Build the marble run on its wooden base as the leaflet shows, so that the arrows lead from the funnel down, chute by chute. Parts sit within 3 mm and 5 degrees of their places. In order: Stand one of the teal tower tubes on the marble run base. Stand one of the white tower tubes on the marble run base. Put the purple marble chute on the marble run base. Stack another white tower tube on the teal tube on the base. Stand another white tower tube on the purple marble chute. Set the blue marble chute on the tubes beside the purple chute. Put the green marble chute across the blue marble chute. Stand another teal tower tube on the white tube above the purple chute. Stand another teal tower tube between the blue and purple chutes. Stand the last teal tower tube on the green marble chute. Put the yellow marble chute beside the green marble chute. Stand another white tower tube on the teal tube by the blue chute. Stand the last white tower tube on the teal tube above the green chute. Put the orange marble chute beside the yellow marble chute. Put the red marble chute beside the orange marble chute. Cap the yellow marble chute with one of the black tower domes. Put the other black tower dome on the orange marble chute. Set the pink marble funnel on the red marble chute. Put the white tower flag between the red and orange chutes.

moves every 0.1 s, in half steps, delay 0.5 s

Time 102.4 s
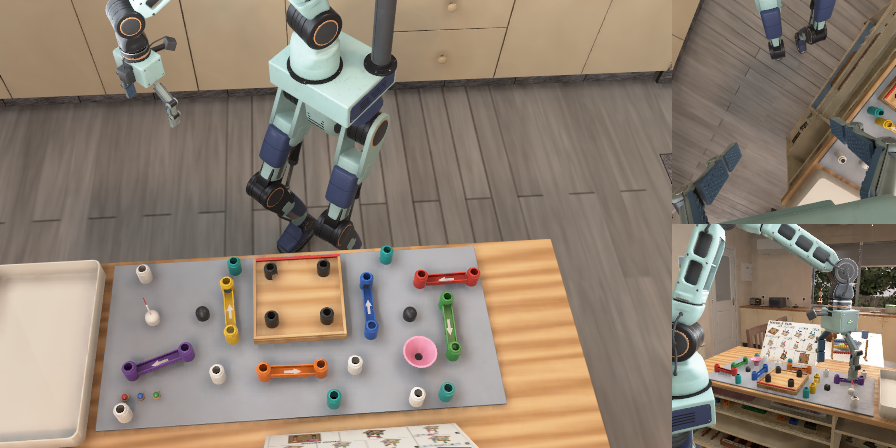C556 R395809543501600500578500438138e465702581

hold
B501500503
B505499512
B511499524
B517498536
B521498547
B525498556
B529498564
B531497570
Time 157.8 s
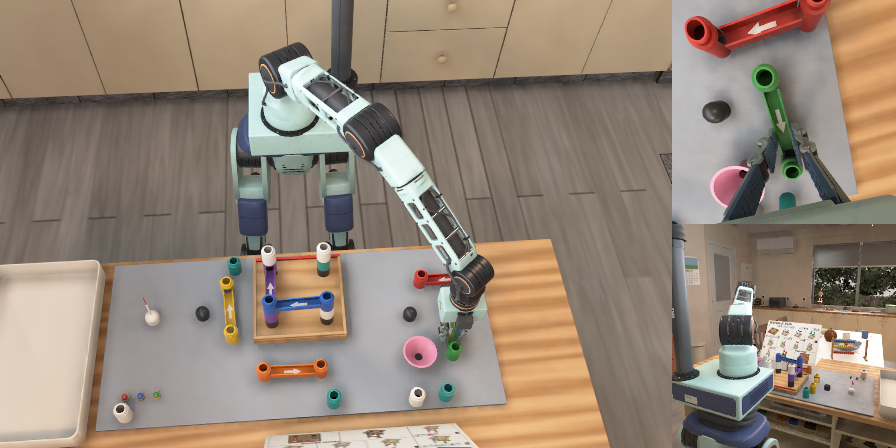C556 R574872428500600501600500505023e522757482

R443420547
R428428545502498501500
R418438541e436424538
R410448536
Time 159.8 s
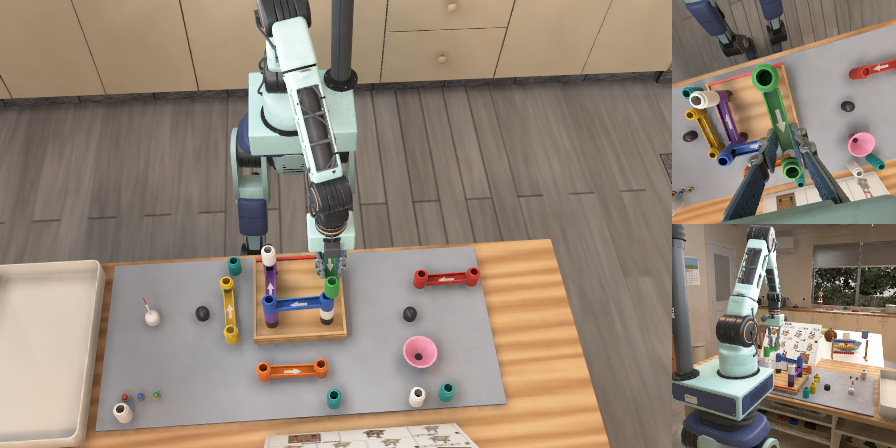C556 R502832447500600500600500507023e479707512

R500510500
R500520500
R501522498
R500520500
R500514500
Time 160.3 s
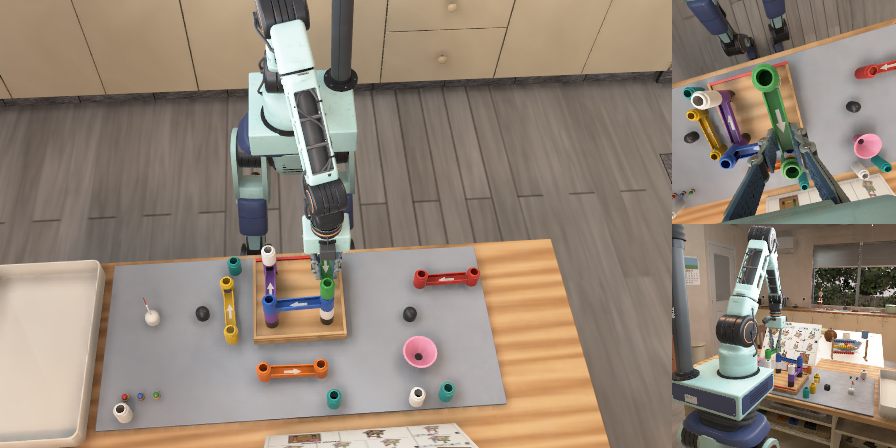C556 R500834448500600500600500507023e479707511

R500510500
hold
hold
R500504500500500500510
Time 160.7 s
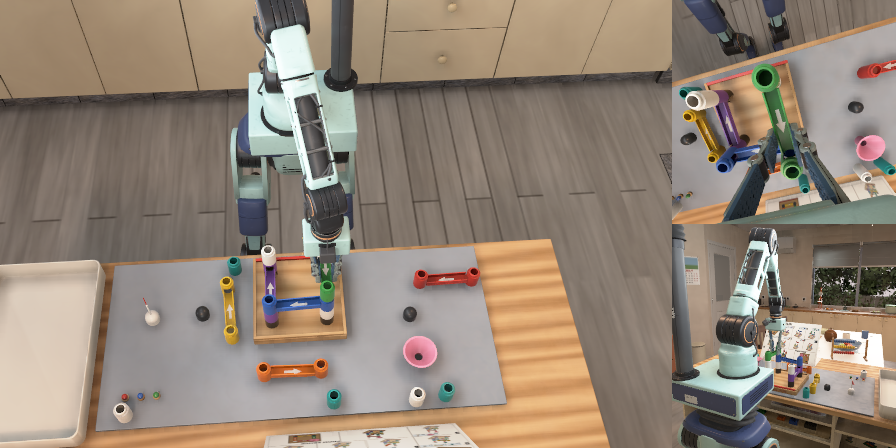C556 R500837447500600500600500507023e479708509

hold
hold
hold
hold
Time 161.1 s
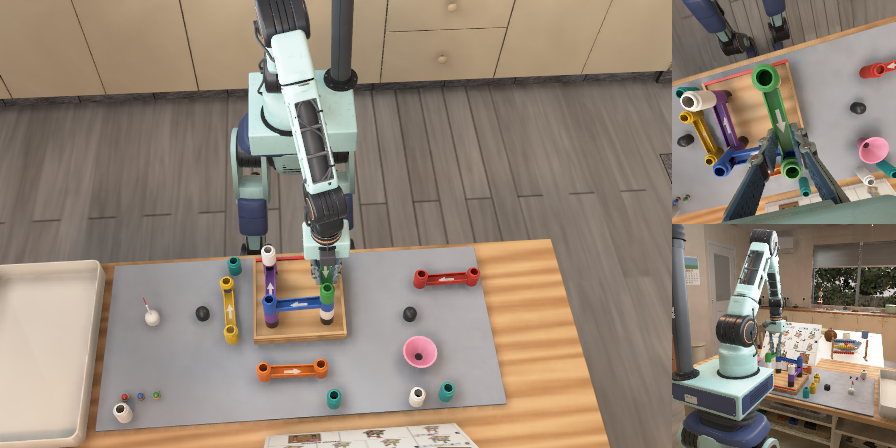C556 R500839447500600501600500507023e479709508

hold
R500470500
R499442502500502500520
R488422504498506499500
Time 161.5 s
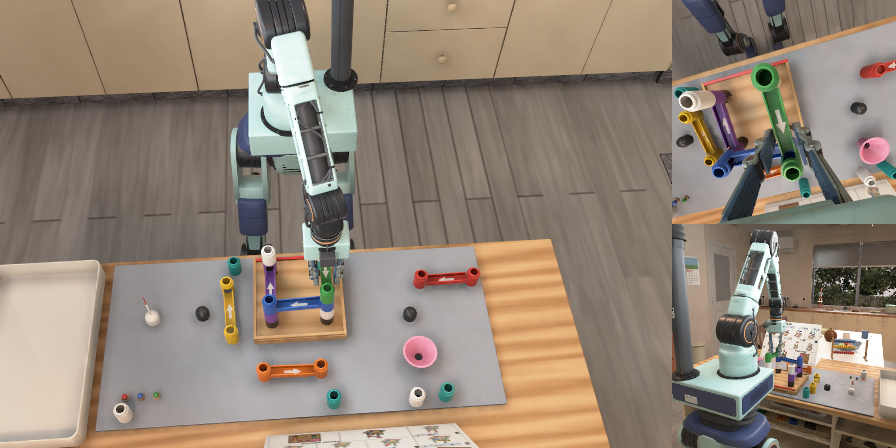C556 R500839447500600501600500507033e479709507

R470426507500514500500
R436460512500524500500
R411500515502532501500
R403526516502536501500
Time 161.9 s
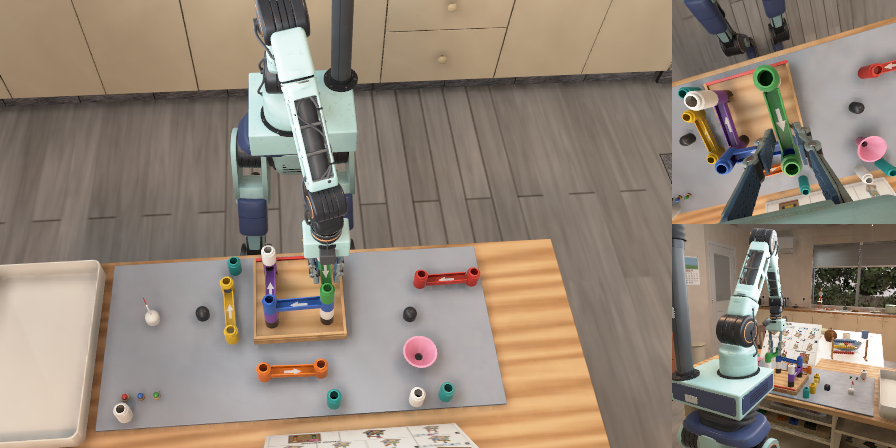C556 R500835447500600501600500507033e479708509

R406536515500536500500
R414542518500536500500
R417544520500538500500
R423548523499536502500
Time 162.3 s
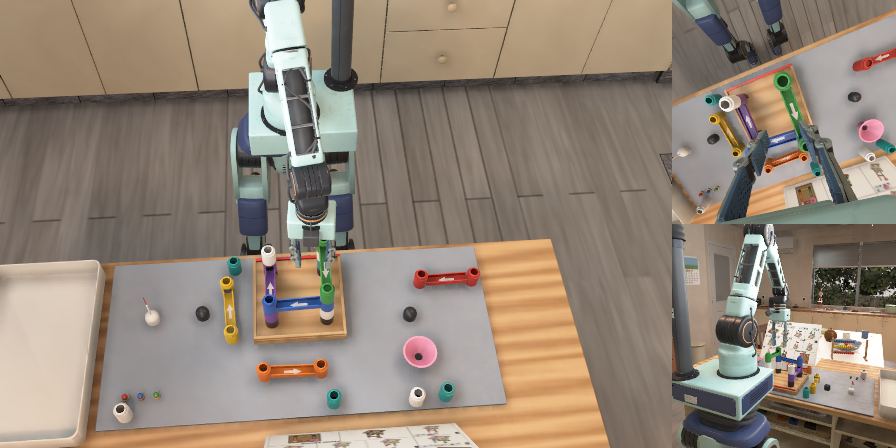C556 R490824450500600500600500494053e477703519

R426550529501536503500
R427554535501536503500
R431556540499536502500
R440558548500534500500
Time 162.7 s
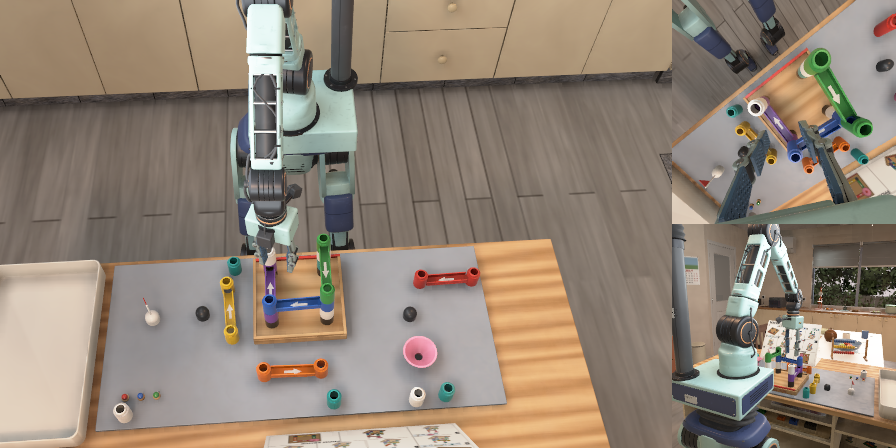C556 R471832453501600500594499466053e472703519

R450556551500532500500
R462550547499526502500
R476542539499518502500
R486534527500510500500
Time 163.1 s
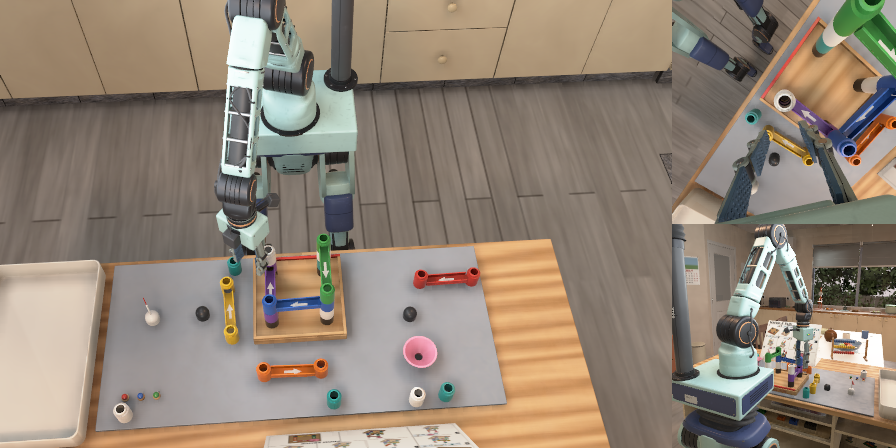C556 R454843459500600500581500442053e467706515

R491528518502506501500
R498516508
hold
hold
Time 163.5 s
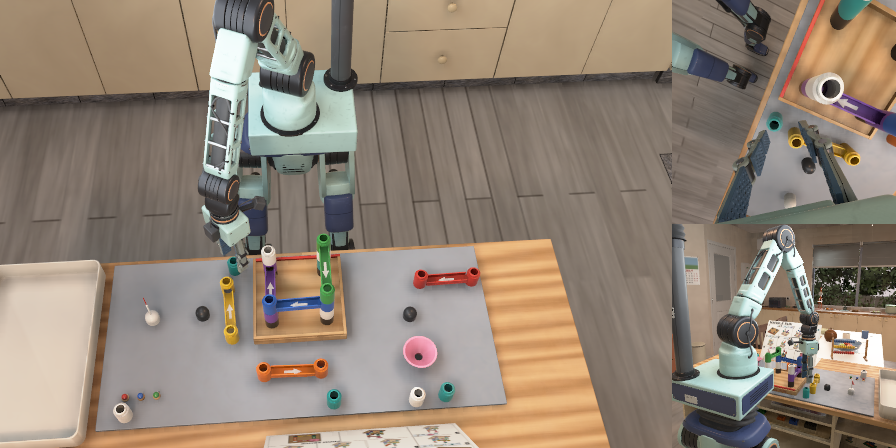C556 R444855470500600500567500426053e462709511

hold
hold
R500526500
R501550498
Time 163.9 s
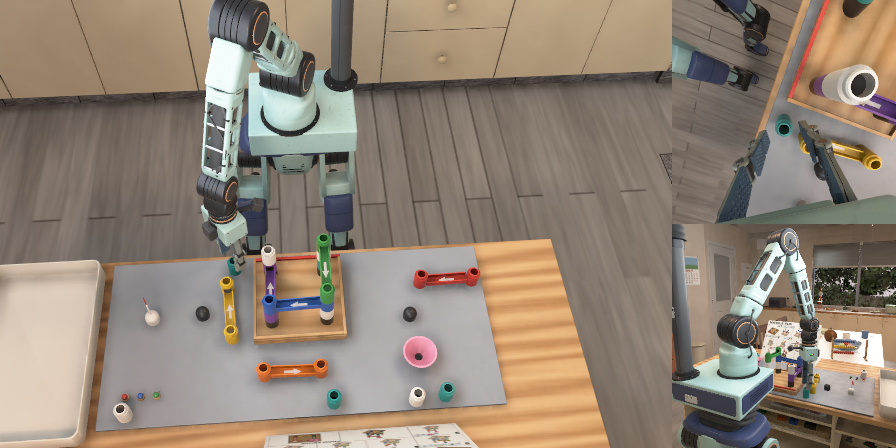C556 R443860473500600500564500423053e459711508

R501554498
R501542498
R502524501
R500508500
hold
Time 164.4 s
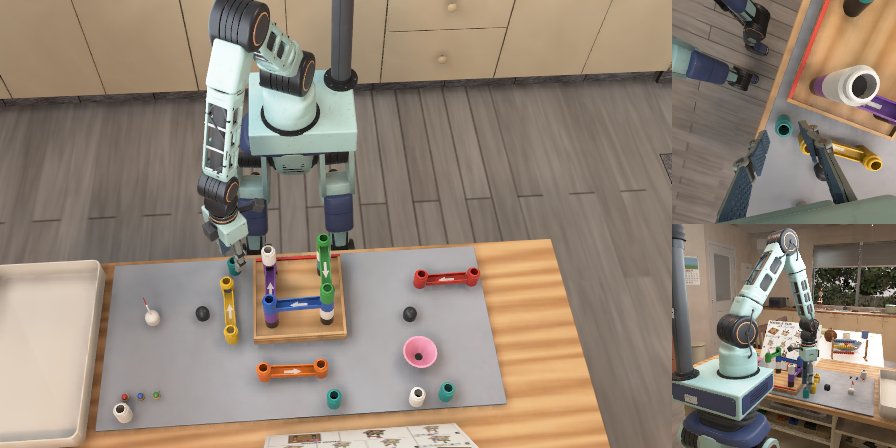C556 R443862473500600500564501423053e459712506

hold
R500500500500502500460
R500500500500502500460
R500500500500500500460
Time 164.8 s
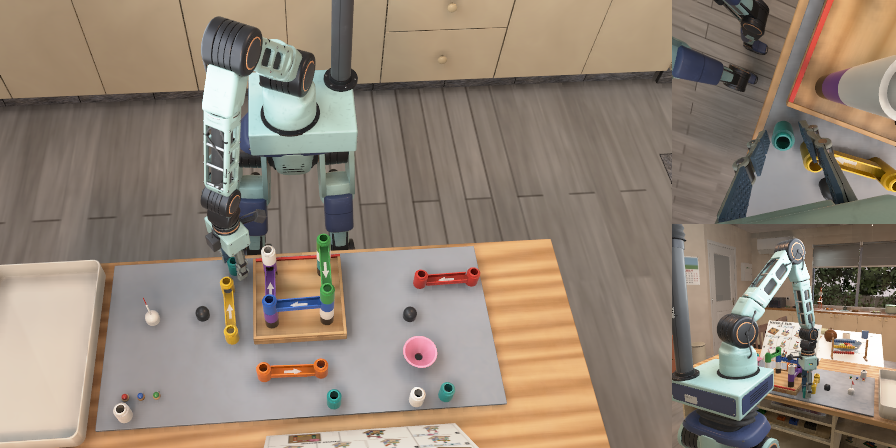C556 R443871472500600501564501423053e456718499

R500500500500500500460
hold
hold
R500484500
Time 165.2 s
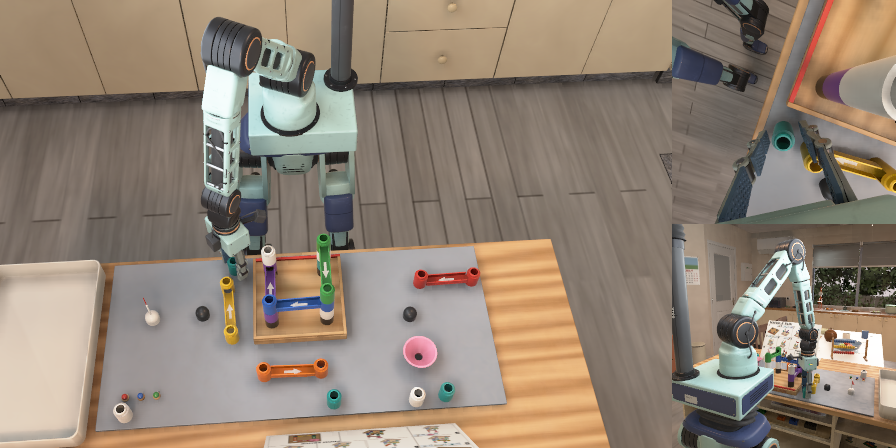C556 R443871473500600501563501423051e456718499

R502456501
R504428505e519452561
R509410512e528444581
R515402518
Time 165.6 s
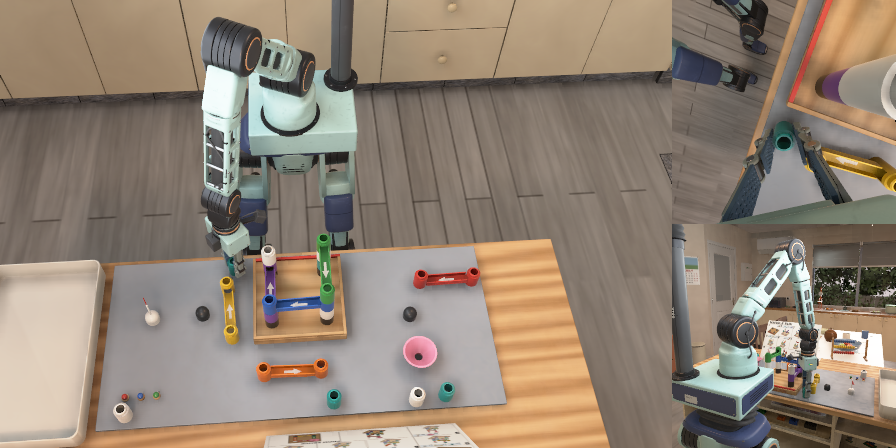C556 R443871473500600501563501423032e456718499

R524396522
R536398522
R544400516
R555416494
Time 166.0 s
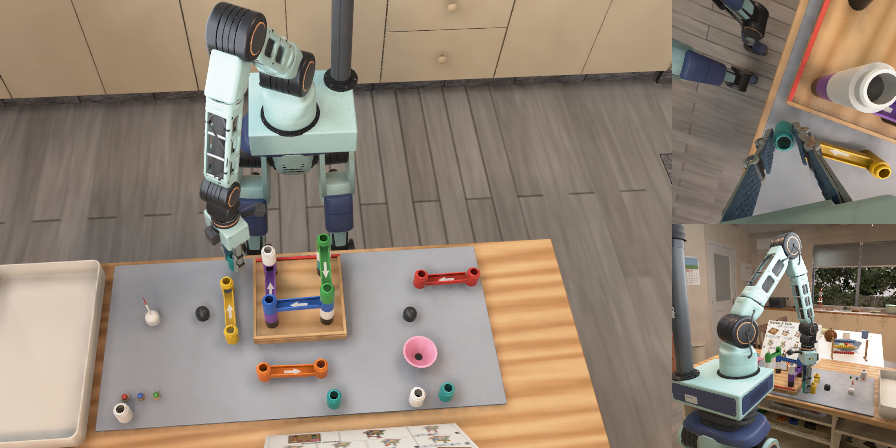C556 R444862473499600500563500423032e458712506

R564438464
R560470448
R549502448
R533524462
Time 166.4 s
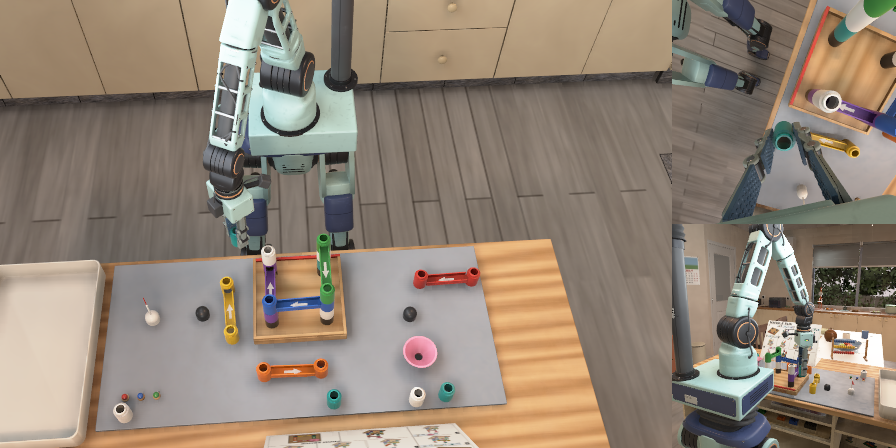C556 R449840477499600500563500423032e468701528

R520530479
R509524494
R503512499
hold
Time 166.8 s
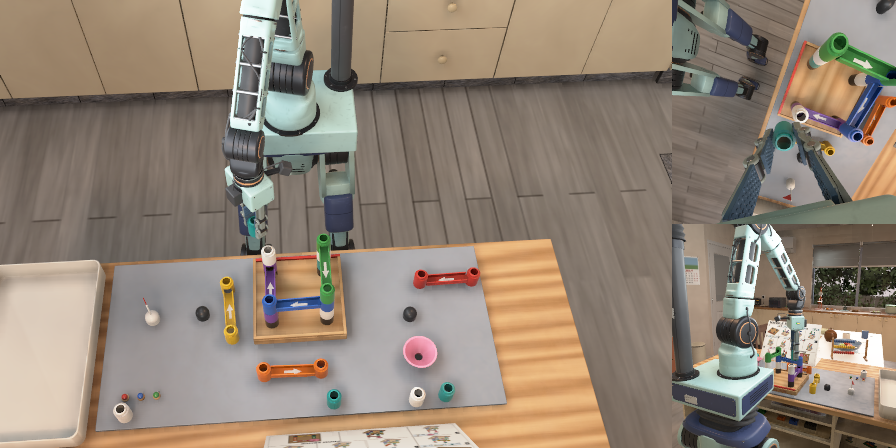C556 R461826472499600501563501423032e473698536

hold
hold
hold
R500512500
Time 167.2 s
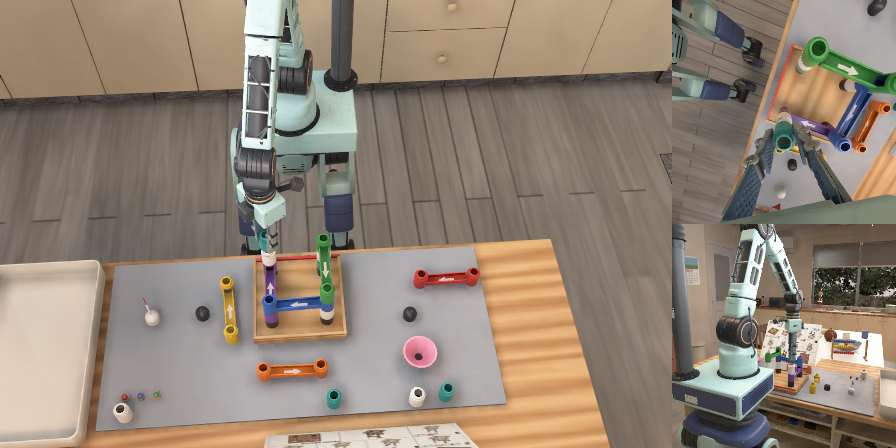C556 R466832467499600501563501423032e473700528

R502522501
R502524501
R500520500
R500516500
R500510500
hold
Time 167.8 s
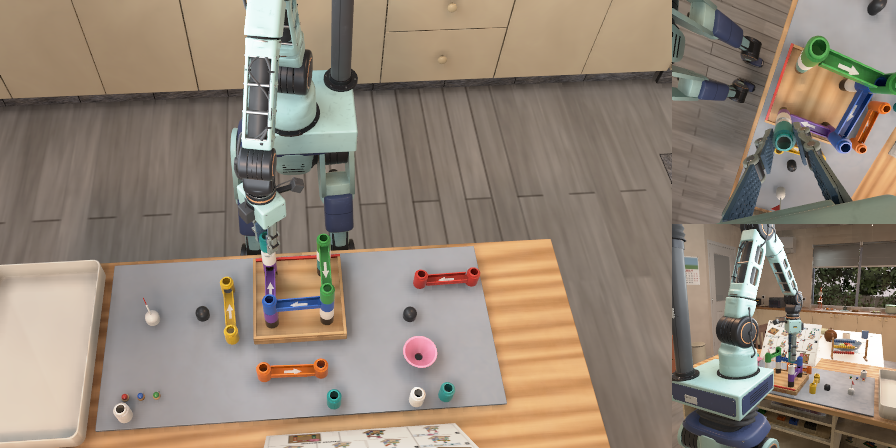C556 R466833467500600501563501423032e473700527

R500504500
R500504500500500500500
hold
R500504500500500500512
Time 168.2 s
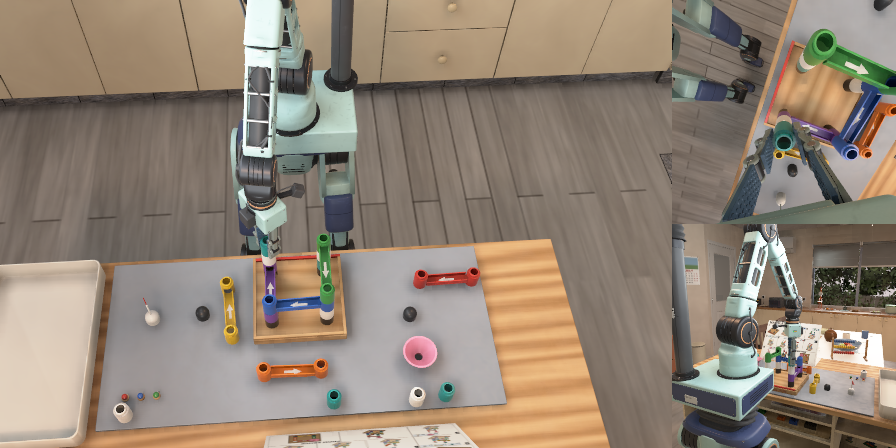C556 R466838467500600501563501423032e472702524

hold
hold
hold
hold
hold
